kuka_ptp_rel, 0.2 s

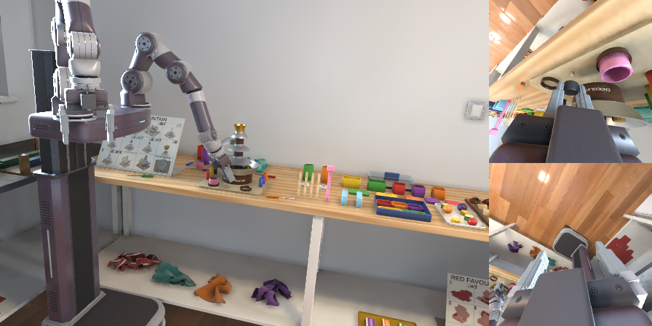R joints 46 -8 40 103 0 46 0, 277 -409 1136, 0 0 -100, -71 -70 0, 94. L joints 3 22 94 44 82 -20 137, 452 284 861, 35 36 -87, -71 71 0, 27. Torso joints 827. Base. Camera 896 -1207 1337, -24 94 -25, 96 26 6

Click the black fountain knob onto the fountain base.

L: PTP_REL {A1 0.26, A2 1.03, A3 -0.92, A4 0.03, A5 0.30, A6 0.21, A7 -0.54}
L: GRIP(0.2)
